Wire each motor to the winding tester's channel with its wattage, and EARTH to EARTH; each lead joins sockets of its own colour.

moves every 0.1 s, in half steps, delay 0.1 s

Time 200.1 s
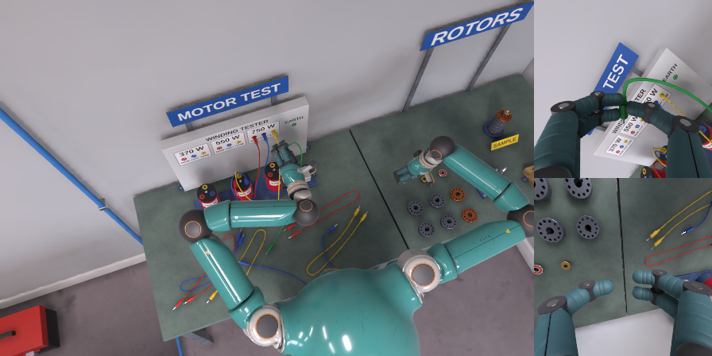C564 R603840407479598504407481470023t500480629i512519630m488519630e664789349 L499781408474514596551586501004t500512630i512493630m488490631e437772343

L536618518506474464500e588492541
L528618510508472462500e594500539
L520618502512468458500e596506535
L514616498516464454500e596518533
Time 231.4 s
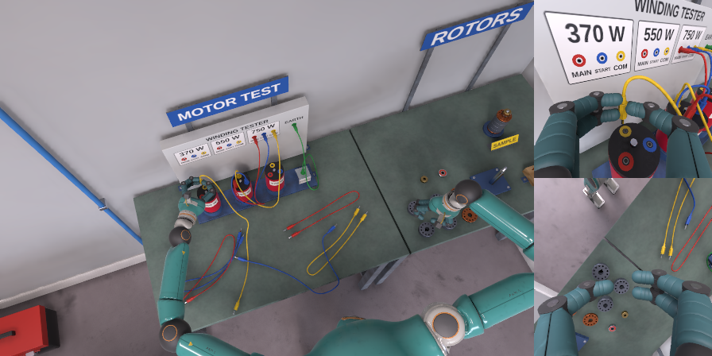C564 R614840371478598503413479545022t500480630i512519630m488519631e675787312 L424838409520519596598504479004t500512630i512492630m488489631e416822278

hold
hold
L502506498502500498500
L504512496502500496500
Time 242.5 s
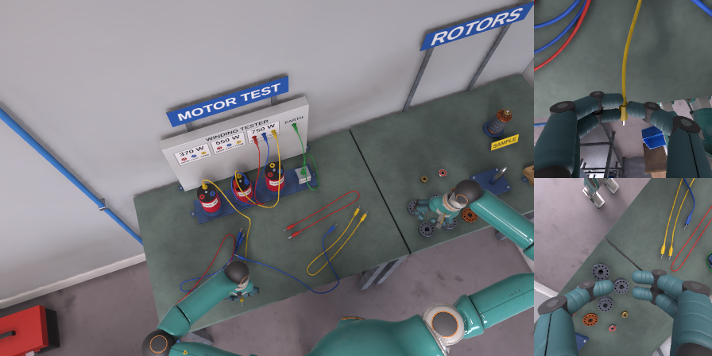C564 R614840371478598503413479545022t500480630i512519630m488519631e675787312 L458874315497599489599505512004t500513630i512492630m488490631e413796267

L522458530512422482500
L522458528508422482500
L522460528504422480500
L520460528502422478500
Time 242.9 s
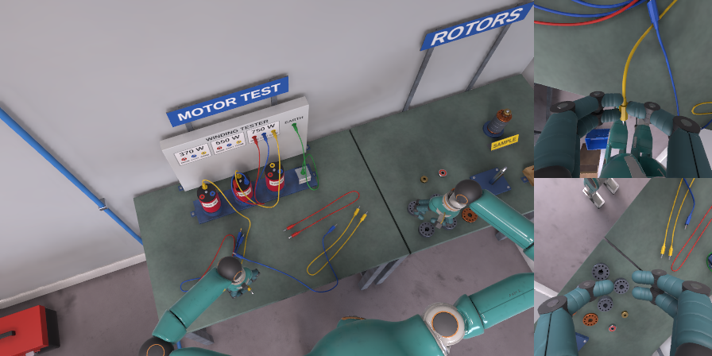C564 R614840371478598503413479545022t500480630i512519630m488519631e675786312 L463864322513599499576490565004t500513630i512492630m488490631e413792263

L520462528498422474500
L520462526496424472500
L520464526492426470500
L518464526488426470500t500483489
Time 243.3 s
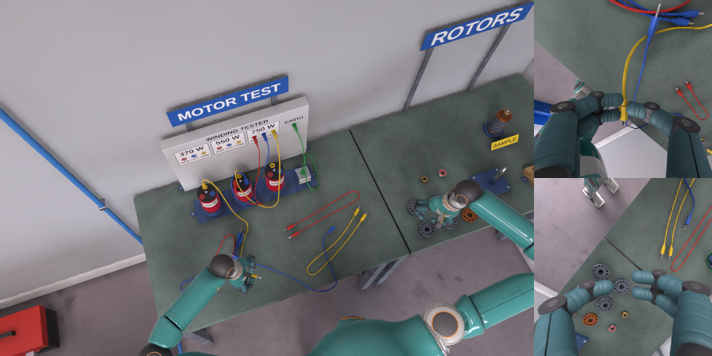C564 R614840371478598503413479545022t500480630i512519630m488519631e675786312 L468856328530595510525482595004t500513630i512492630m488490631e412791259

L518464524486426468500e502488486
L520464524484428466500t500482487i500512492m500517490
L520464526480430462500t500483488i500512493m500516491
L520464526478432460500
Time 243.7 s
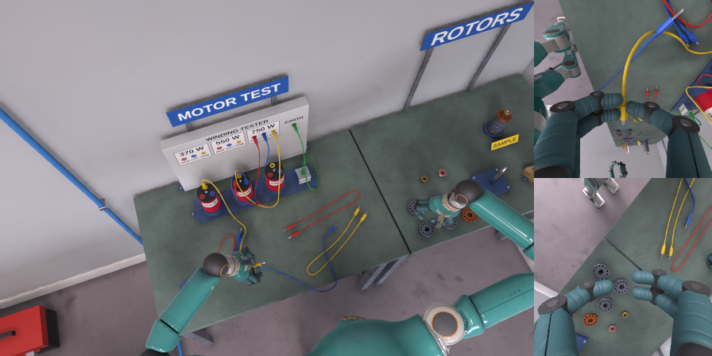C564 R614840371478598503413479545022t500480630i512519630m488519631e675787312 L473847335546586521462497592004t500512630i512492630m488490631e412789256

L520464526476434460500
L520462526472436458500
L522462528470438456500
L522462528468442454500
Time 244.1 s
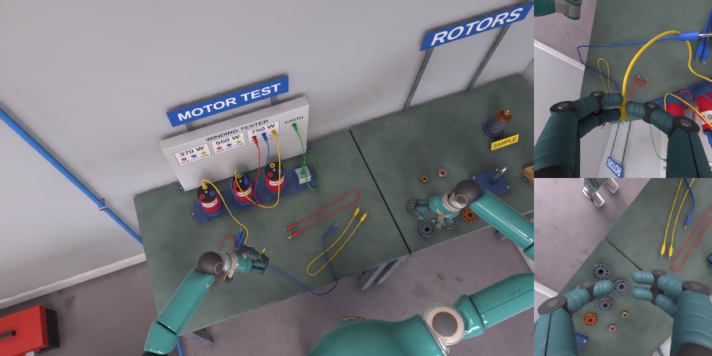C564 R614840371478598503413479545022t500480630i512519630m488519631e675787312 L477839340557576530430527566004t500512630i512492630m488490632e412789255

L522460528466444452500t500481486i500514492m500518489
L524458530464446452500t500483488i500512493m500516490
L526458532464452452500t500482487i500513492m500517490
L524460530464456452500e504492512
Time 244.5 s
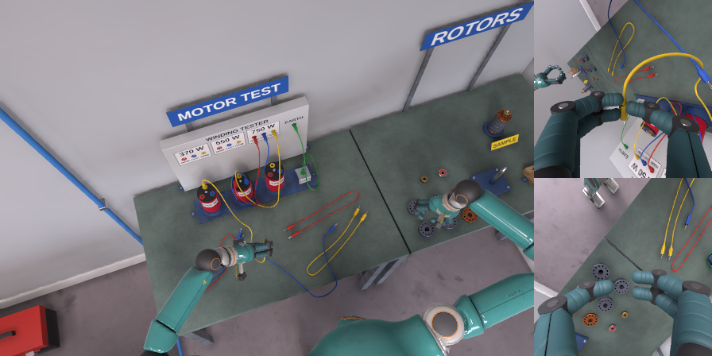C564 R614840371478598503413479545022t500480630i512519630m488519631e675787312 L483830347568562538428565523004t500512630i512492630m488490632e412789256

L520464526468464460500t500483488i500512493
L518468522474472468500
L514478516482482476500
L508486510490490484500
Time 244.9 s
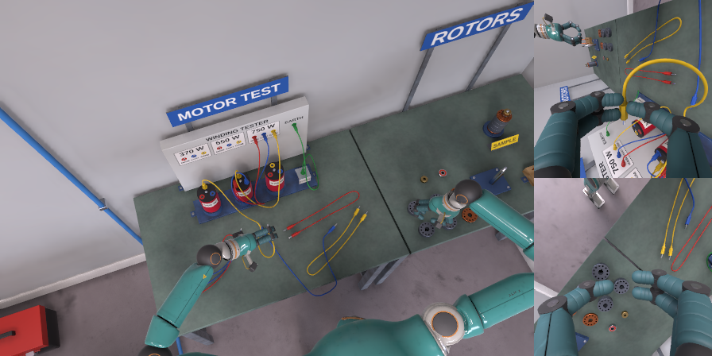C564 R614840371478598503413479545022t500480630i512519630m488519631e675787312 L487822352574551543447584491004t500512630i512493630m488491632e413787258

L504494506
L502498502498498498500
L500500500
hold
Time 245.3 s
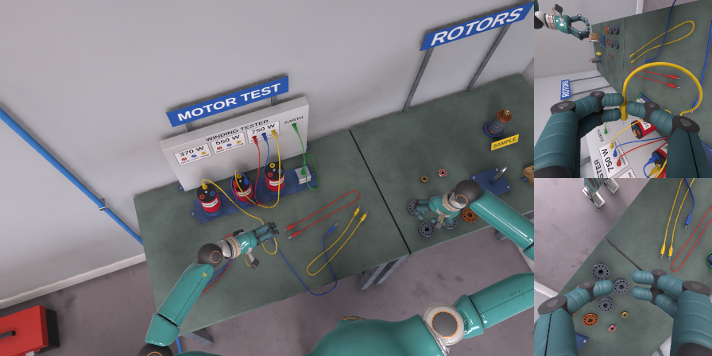C564 R614840371478598503413479545022t500480630i512519630m488519631e675787312 L488821354575549544452587486004t500512630i512493630m488491632e413787259

hold
hold
hold
hold
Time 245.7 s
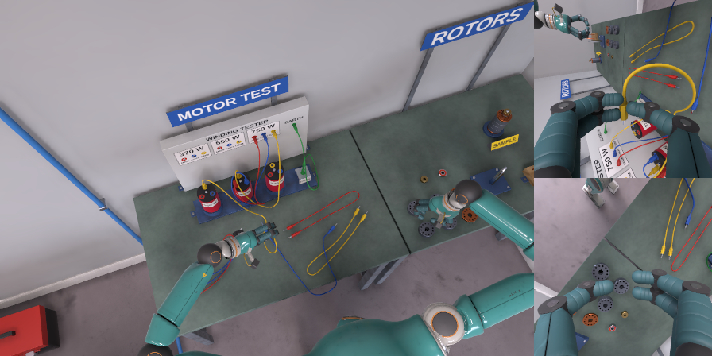C564 R614840371478598503413479545022t500480630i512519630m488519631e675787312 L488821354575549544452587486004t500512630i512493630m488491632e413787259

B503500500
B513500500
B528499500
B542499499
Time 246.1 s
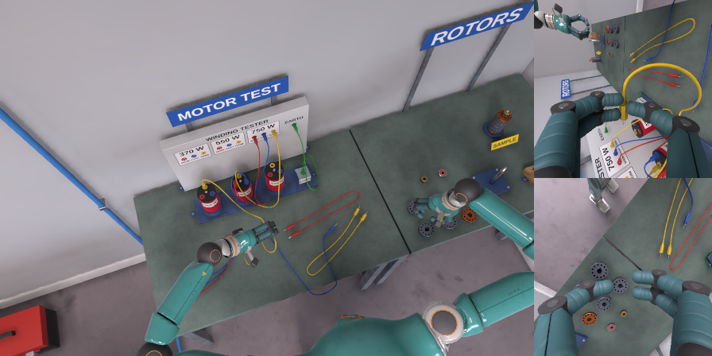C564 R613839375478598503413479545022t500480630i512519630m488519631e673787317 L487820358575549545452587486004t500512630i512493630m488491632e412787264

B553499499
B558499499
B557499499
B553499499
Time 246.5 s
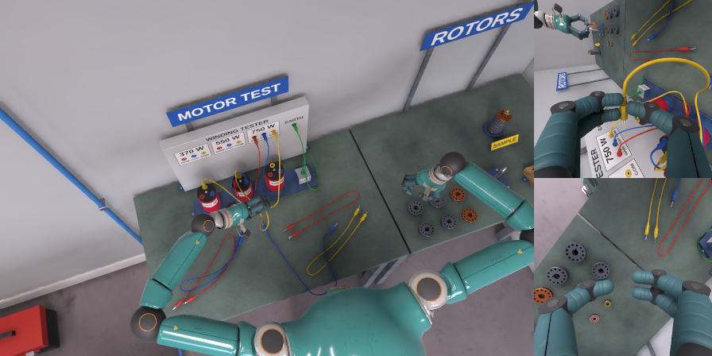C564 R607840396478598503413480545022t500480630i512519630m488519631e668787334 L480821379575549544452587486004t500512630i512493630m488491632e407787282

B544499500
B531500500
B515500500
hold
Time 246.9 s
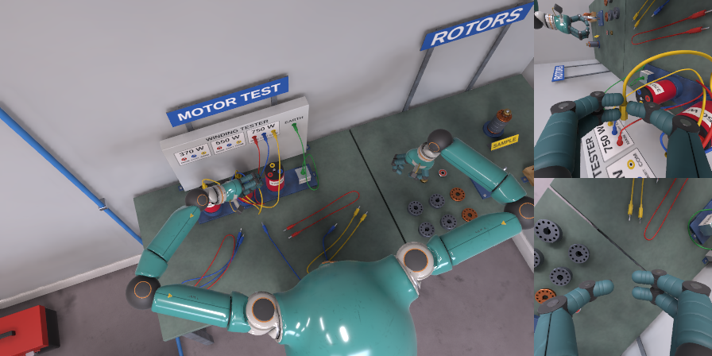C564 R602840414478598502413480545022t500480630i512519630m488519631e663787353 L476821397575549544452587486004t500512630i512493630m488491632e401787301

hold
hold
hold
hold
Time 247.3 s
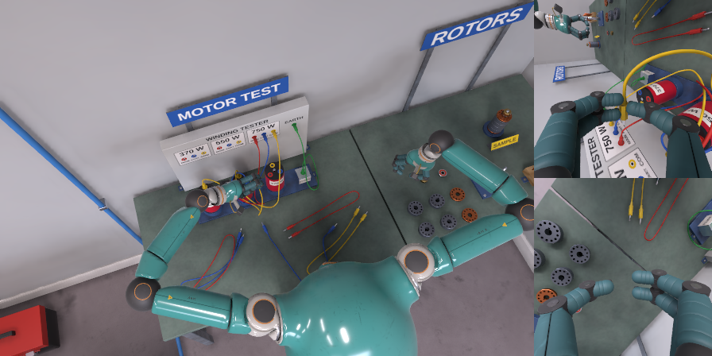C564 R602840412478598503413479545022t500480630i512519630m488519631e663787353 L476821395575549544452587486004t500512630i512493630m488491632e401787302

hold
hold
hold
hold
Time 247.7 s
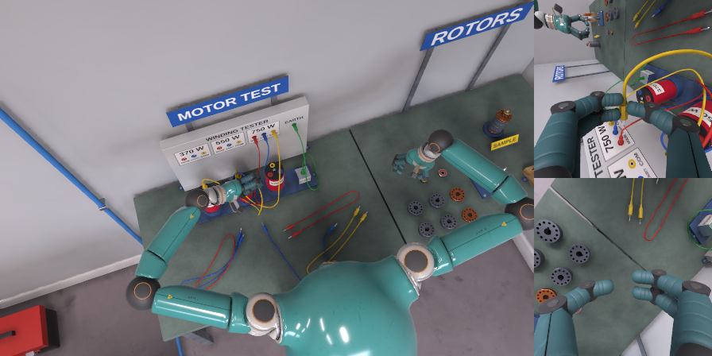C564 R602840412478598503413479545022t500480630i512519630m488519631e662787353 L476821396575549544452587486004t500512630i512493630m488491632e401787302

L494500512
L488502528
L479502550
L471504570
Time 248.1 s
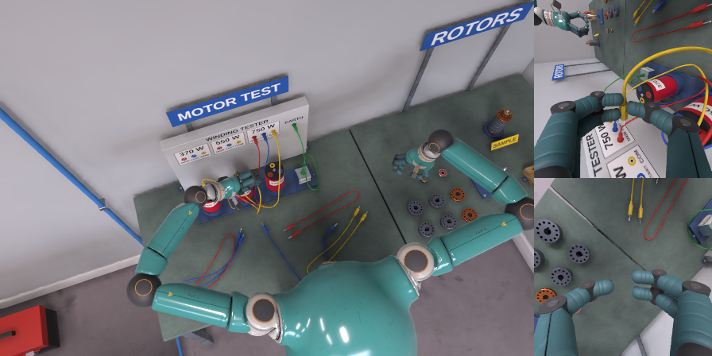C564 R602840412478598503413479545022t500480630i512519630m488519631e662787353 L473821402575549544452586486004t500512630i512493630m488491632e401788306

L465508586500498500500
L463512592
L467518584
L473522570
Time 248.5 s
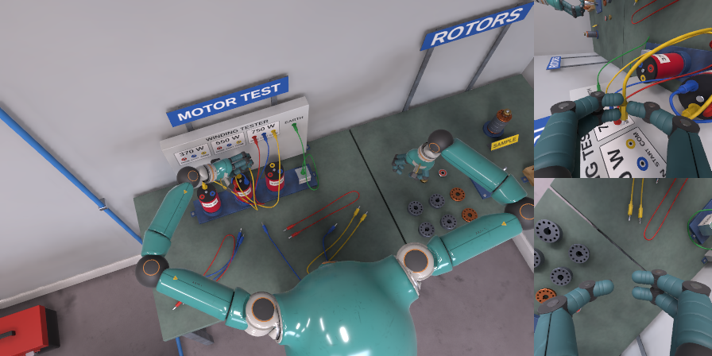C564 R602840413478598503413480545022t500480630i512519630m488519631e662787353 L466824420575549544452586486004t500512630i512493630m488491632e405793321

L484518546
L492512526
L496506512
L498504506
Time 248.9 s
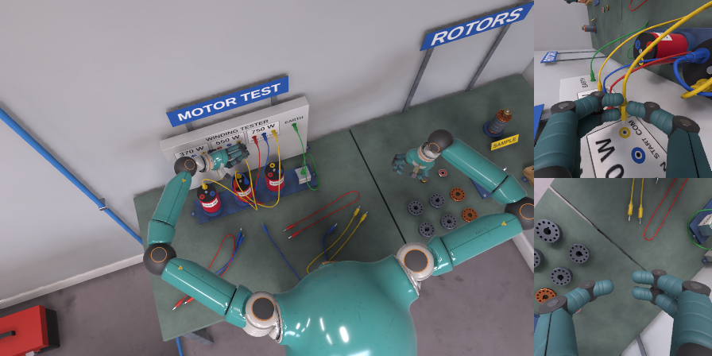C564 R602840412478598503413479545022t500480630i512519630m488519631e662787353 L463827427575549544452586486004t500512630i512493630m488491632e407795327

L498502504500498500500
hold
hold
hold
L496500506502502500500
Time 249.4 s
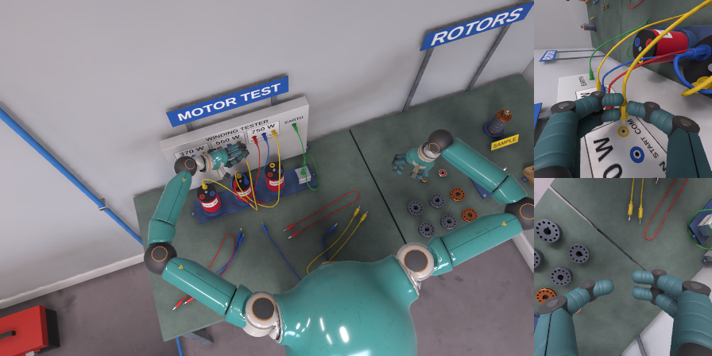C564 R602840412478598503413479545022t500480630i512519630m488519631e662787353 L463827428575549545452586486004t500512630i512493630m488491632e407796327

L494500512504502502500
L494502514504502502500
L494502514504502500500
L494502514
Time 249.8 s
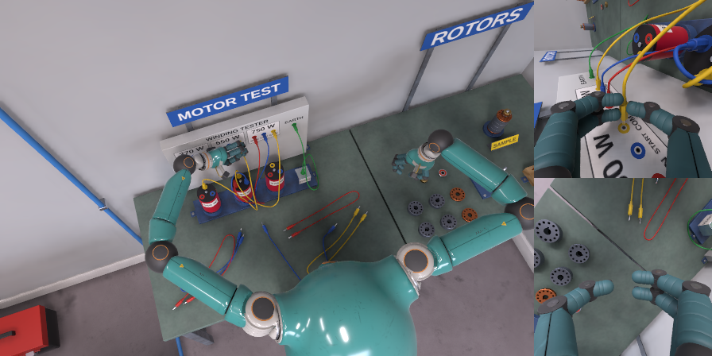C564 R602840412478598503413479545022t500480630i512519630m488519631e662787353 L462827430575549545451586488004t500512630i512493630m488491632e408796329

L494500514
L496498512
L496500512
L496500512t500481487i500513492
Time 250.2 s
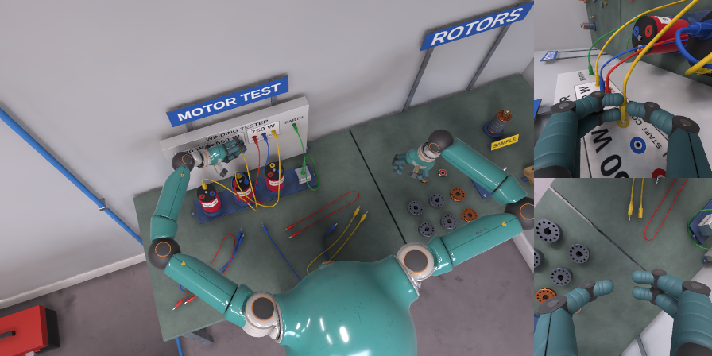C564 R602840412478598503413479545022t500480630i512519630m488519631e662787353 L461827433575548545451587489004t500512630i512493630m488490632e409798332

L494498514t500480485i500514491m500519488
Lt500478482i500516489m500521486
Lt500477481i500517488
hold
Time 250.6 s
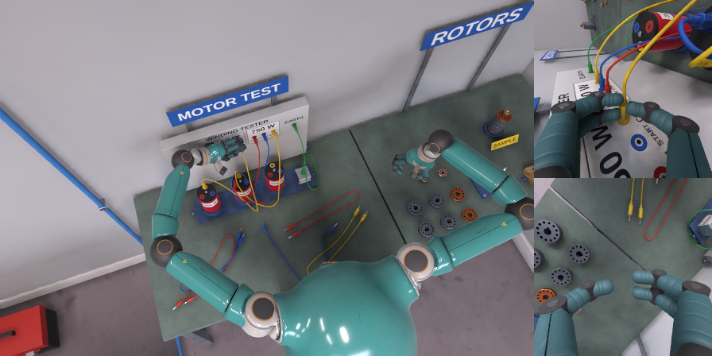C564 R602840412478598503413479545022t500480630i512519630m488519631e662787353 L460827434575548545451587489004t500512630i512493630m488490632e410798333

hold
L496500512
L494500520
L492500522
L492498520
L492498518
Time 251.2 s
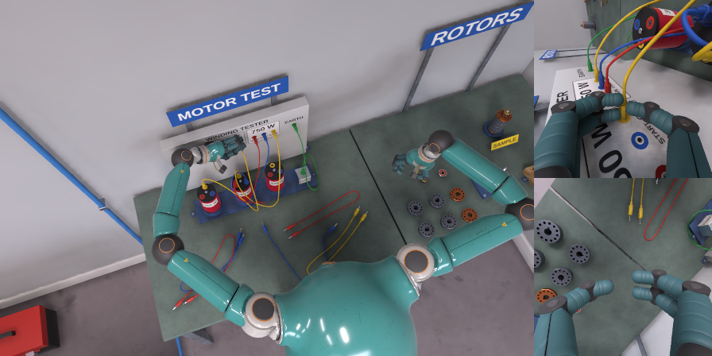C564 R602840412478598503413479545022t500480630i512519630m488519631e662787353 L460827436576548544451587489003t500512630i512493630m488490632e411798335

hold
hold
L494500508
L498500500
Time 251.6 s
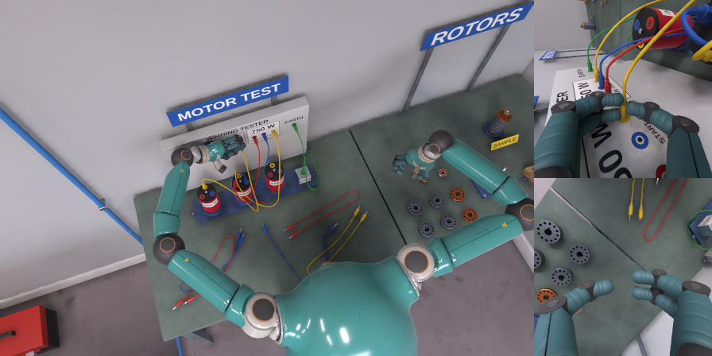C564 R602840412478598503413479545022t500480630i512519630m488519631e662787353 L460827436576548544451586489003t500512630i512493630m488491632e412799335

L498500498
L500500496
Lt500479483i500516490m500520487
Lt500480485i500514491m500519488
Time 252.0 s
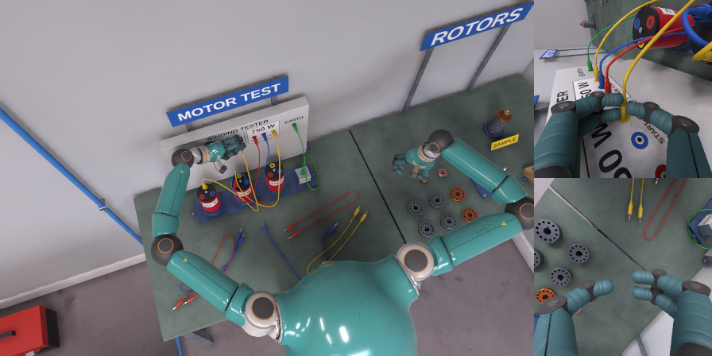C564 R602840413478598503413479545022t500480630i512519630m488519631e662787353 L460827435575548545451587489003t500512630i512493630m488491632e411798334

Lt500479483i500516490m500520487
Lt500477481i500517488m500522485
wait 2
R484504496500498500500 L500500498t500479483i500515490m500519487
R466508490502494500500 L498500498t500488491i500506495m500510493
R438514483504490498500 L496498494t500500498i500495500m500498498
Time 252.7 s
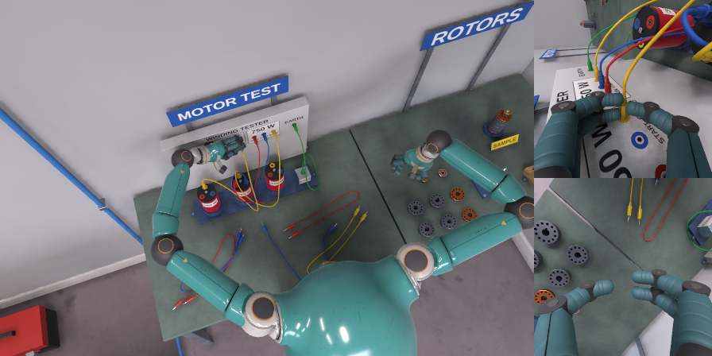C564 R600841412478598503413479544022t500480630i512519630m488519631e662787354 L460827435575548545451587489003t500512630i512493630m488491632e411798334

R414520479506486498500 L494494490t500505499i500491501m500493499
R394524477506480498500 L488490482t500506500i500491501m500493499
R382524477508476498500 L482486476t500504500i500496500m500496499
R378524479508476498500 L478482466500500502500t500505500i500495500m500495500
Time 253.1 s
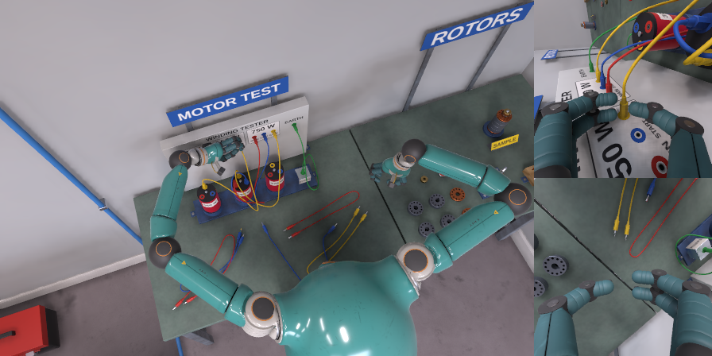C564 R580845407480598504407479532022t500480630i512519630m488519631e657786364 L458826433575548545451587489015t500517630i512484631m488485631e410797332

R380526479508476498500e425498591 L474478452502504504500t500503500i500497500
R380526475510474498500e415494587 L471478438514512518500
R380526471510472498500e401494583 L471480426526522532500m500499500
R382528469510472498500 L467482418532530542500
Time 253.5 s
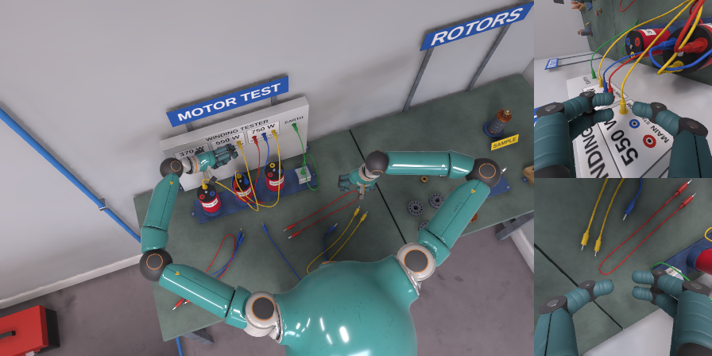C564 R553851402480598507403480512022t500480630i512519630m488519631e641785384 L452821421573552544443582498022t500520630i512481631m488481631e405794322

R382528467510472498500 L465486416534536548500
R382528463510472498500 L465488418533542550500
R382528461508472498500e368510547 L463490420533546550500
R382528463508470496500e364508535 L463490422531550550500
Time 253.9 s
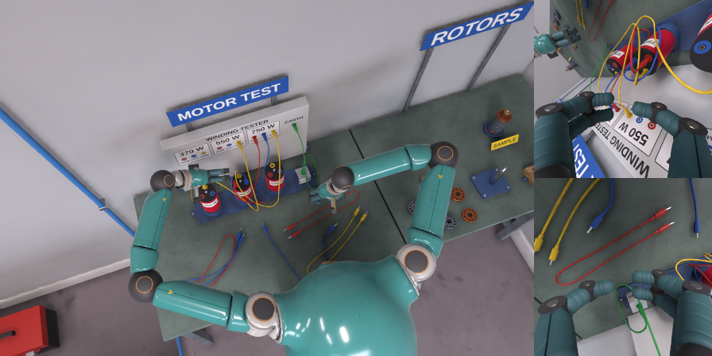C564 R527857394481598510402482490022t500480630i512519630m488519631e615787399 L445819403564566540423553536022t500520630i512481631m488481631e401789307

R382528465510472496500e362510521 L465492424530552548500
R382528467510474496500e364516507 L465494426528554548500e501482448
R380528469508474496500e366520495 L465496428526556548500
R380526471508474498500e372520483 L465494428524558546500
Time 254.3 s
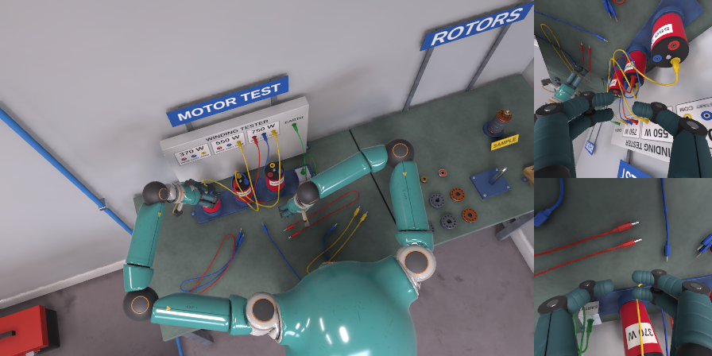C564 R501863387482598512406487469022t500480630i512519630m488519631e584790404 L436817386551579534432512573022t500520630i512481631m488481631e400787294

R386536469506478498500e380526475 L463502428520560544500
R404542475506482498500 L461498428518562542500
R430550483504486498500 L461498426516564542500
R464546492502492500500 L459502424514564540500
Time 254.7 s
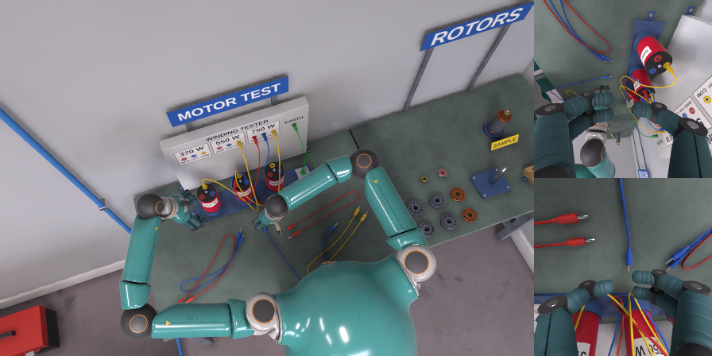C564 R478872381483598514412491454022t500480630i512519630m488519631e558795399 L427817370537589527472483595022t500520630i512481631m488481631e401785283

R488534498 L457504424510564538500
R498520500 L457506424506562534500
L457506426504558530500
R500502500 L461508434502548524500
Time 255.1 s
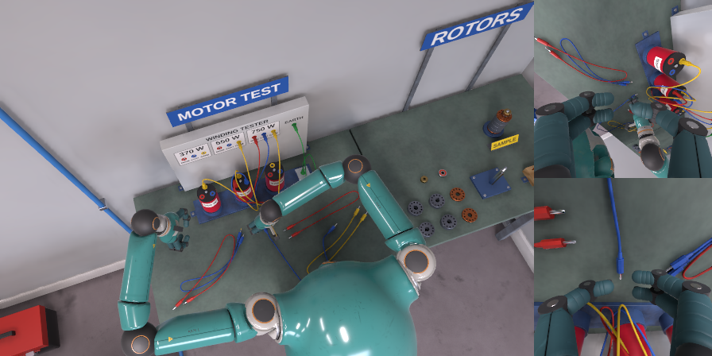C564 R475878380483597514413491452022t500480630i512519630m488519631e553800397 L418818353522596519524475594022t500520630i512481631m488481631e403785271

L467508446500536518500
L474506462498518510500
L484504474
L492502488
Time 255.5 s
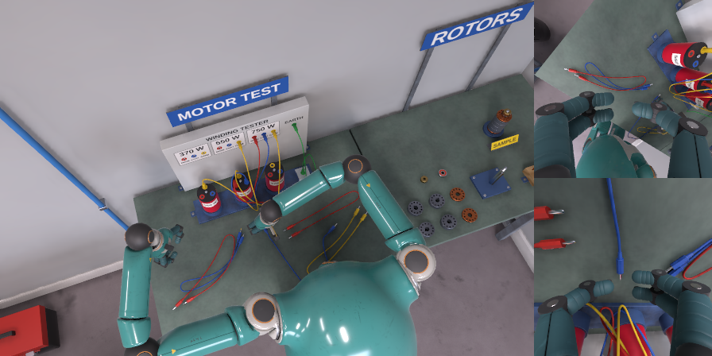C564 R475878380483597514413491452022t500480630i512519630m488519631e553800397 L411820342515598515546479586022t500520630i512481631m488481631e406785262

L498500496
hold
hold
R502506498
R504514494500504500500
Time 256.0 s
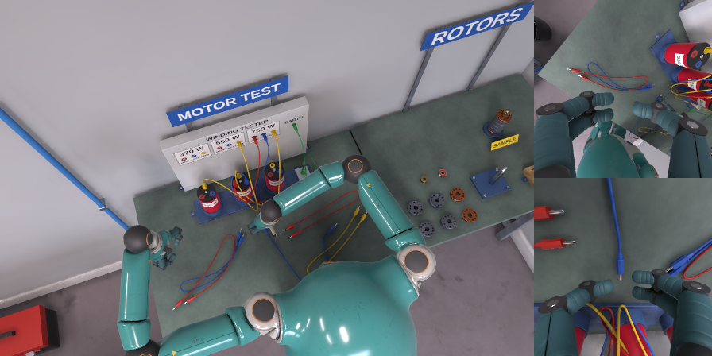C564 R475878380482597514413491452022t500480630i512519630m488519631e553800397 L410820341515598515546479587022t500520630i512481631m488481631e406785261

R506522488500506500500
R506526486500508500500
R506528488
R504528494
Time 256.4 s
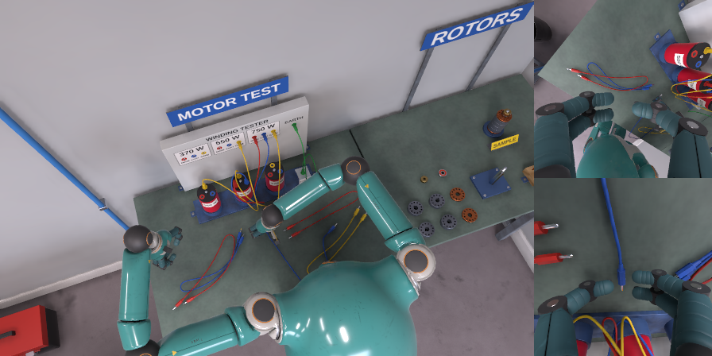C564 R477883377483597515411491456022t500480630i512519630m488519631e552803397 L410820341515598515546479587022t500520630i512481631m488481631e406785261

R500528500
R496524506
R496516506
R498510504
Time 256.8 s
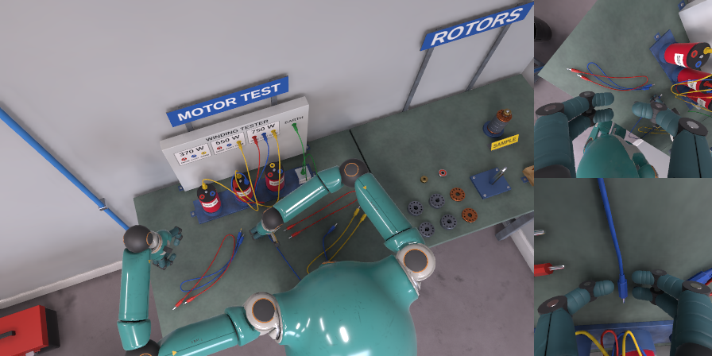C564 R476888378483597515411491456021t500480629i512519630m488519631e552806397 L410820341515598515546479587022t500520630i512481631m488481631e406785261

R500510502i500501501
R500508500
Rt500499502i500501502
R502506500
R502506498t500504501i500496501m500495500
Rt500504501
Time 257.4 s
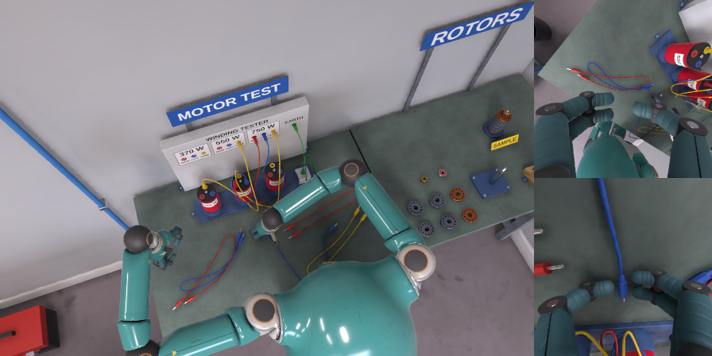C564 R476888378483597515411491456021t500481628i512519630m488519631e551807397 L410820341515598515546479587022t500520630i512481631m488481631e406785261

R502506498t500504501m500495500
Rt500503501i500496501m500495500
Ri500496501m500495500
Rt500502501i500496501m500495500
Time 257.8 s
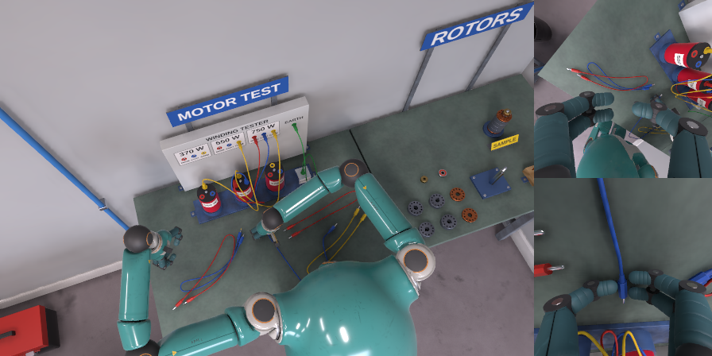C564 R476888378483597515411491456012t500485629i512515630m488513631e552807397 L410820341515598515546479587022t500520630i512481631m488481631e406785261

Rt500500501i500496501m500495500
Rt500498501i500496501m500501500
R502504500t500498500i500496501
Rt500501500i500501501m500498499
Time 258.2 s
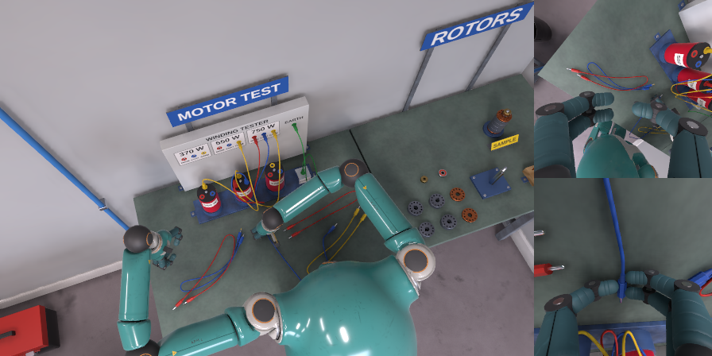C564 R476888377483597515411491456008t500485629i512510630m488510631e552807397 L410820341515598515546479587022t500520630i512481631m488481631e406785261

Rt500505498i500499499m500495498
R502506500t500508496i500497498m500492497
Rt500509495i500494497m500492496
Rm500492496
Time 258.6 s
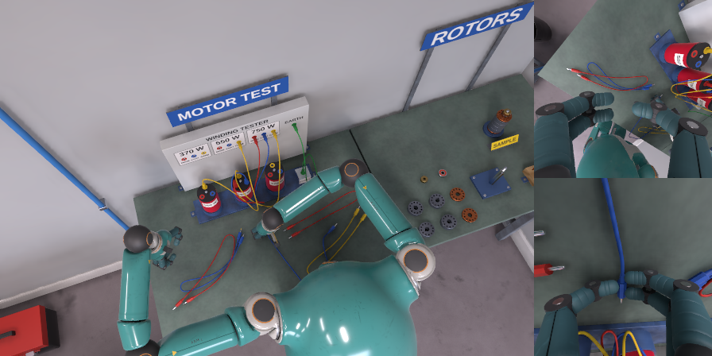C564 R477888377483597515411491456006t500487629i512510629m488509630e552807397 L410820341515598515546479587022t500520630i512481631m488481631e406785261

hold
hold
R500500500t500514492i500490495m500487493
R500494500t500520486i500485491m500482488
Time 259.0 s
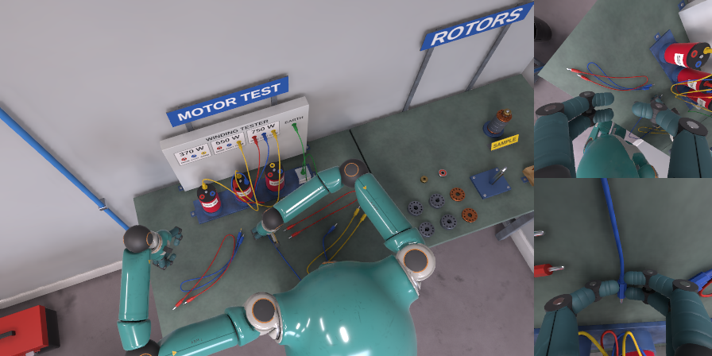C564 R477888377483597515411491456005t500487629i512509629m488509630e552807397 L410820341515598515546479587022t500520630i512481631m488481631e406785261

R500484500m500482489
R500472500502498500500t500516489i500488494m500484491
R496460500506488502500t500515490i500489495m500485492
R492450502512476502500i500489494m500484491
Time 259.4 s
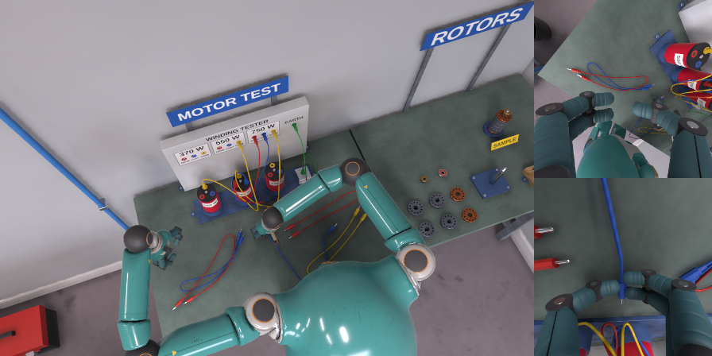C564 R476884377483597516411492455004t500488629i512508629m488509631e552805397 L410820341515598515546479587022t500520630i512481631m488481631e406785261

R488442506520458500500t500516489i500488493
R484438506528444498500e498442490
R482436506534436496500
R480436506538432494500
